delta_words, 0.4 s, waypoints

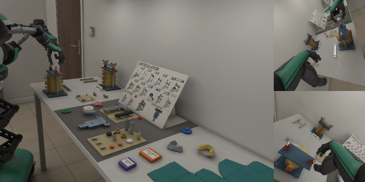R -504 286 1374, -1 100 0, 81 0 59, 32, tips 15 23 125, 24 70 126, 6 70 125, -10 40 66, -22 39 59. L -658 250 1697, 0 100 -1, -95 0 32, 64, tips 15 -7 124, 24 -86 125, 6 -86 126, -10 -41 66, -21 -39 60. Base. Camera 513, 2 31 95, 100 -6 0

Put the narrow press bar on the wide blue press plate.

R up 3 near 1 tipaway 0t500500500i500500500m500500500r500500500l500500500 L right 0 close 1t500501500i500499500m500500500r500500499l499500500 B500500500
